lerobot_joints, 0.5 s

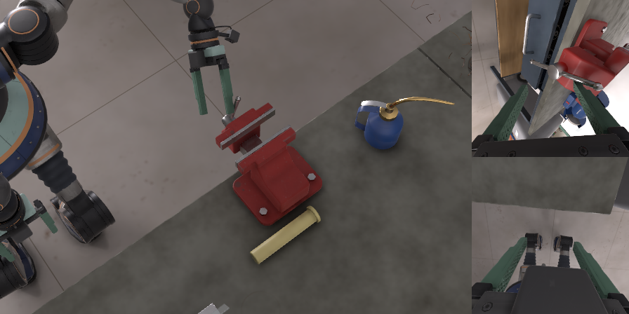R joints 115 9 -90 82 -66 97 -106, 411 9 1000, 0 0 -100, 0 -100 0, 80. L joints 89 125 -101 111 133 -45 -115, 325 489 868, 71 -35 -60, 70 36 62, 78. Torso joints 235. Camera 1016 77 2232, -37 25 -90, 60 80 -3
{"right_j1.pos": 114.8, "right_j2.pos": 8.9, "right_j3.pos": -90.2, "right_j4.pos": 81.8, "right_j5.pos": -66.1, "right_j6.pos": 96.8, "right_j7.pos": -105.6, "right_grip.pos": 100, "left_j1.pos": 89.4, "left_j2.pos": 125.3, "left_j3.pos": -100.9, "left_j4.pos": 111.2, "left_j5.pos": 133.2, "left_j6.pos": -44.7, "left_j7.pos": -114.9, "left_grip.pos": 98, "t1.pos": 235.4}

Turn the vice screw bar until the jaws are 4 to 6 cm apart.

{"right_j1.pos": 114.8, "right_j2.pos": 8.8, "right_j3.pos": -90.2, "right_j4.pos": 81.7, "right_j5.pos": -66.2, "right_j6.pos": 96.8, "right_j7.pos": -105.7, "right_grip.pos": 100, "left_j1.pos": 100.5, "left_j2.pos": 120.2, "left_j3.pos": -124.0, "left_j4.pos": 97.9, "left_j5.pos": 141.7, "left_j6.pos": -39.5, "left_j7.pos": -135.3, "left_grip.pos": 100, "t1.pos": 235.3}
